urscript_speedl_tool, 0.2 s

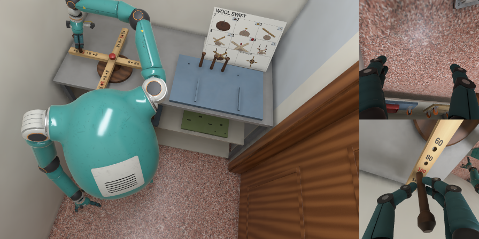R -430 927 858, -18 97 -14, 35 -7 -93, 10, tips 0 -13 145, 12 14 146, -12 16 146. L -429 1640 102, 10 96 -24, 99 -7 16, 126, tips 0 75 145, 12 -74 147, -12 -74 147. Base. Camera 1873, 10 90 43, 99 -11 0

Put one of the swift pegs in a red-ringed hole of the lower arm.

speedl(in_tool([0.000, 0.000, 0.000, 0.00, 0.00, 0.00]), a=5) # right
rq_move(205) # right
set_thumb([0.000, -0.047, 0.001]) # right
set_index([0.000, 0.037, 0.000]) # right
set_middle([0.000, 0.033, 0.001]) # right
speedl(in_tool([0.000, 0.000, 0.000, 0.00, 0.00, 0.00]), a=5) # left
rq_move(0) # left
set_thumb([0.000, 0.000, 0.000]) # left
set_index([0.000, 0.000, 0.000]) # left
set_middle([0.000, 0.000, 0.000]) # left
set_base([0.000, 0.000, 0.00])
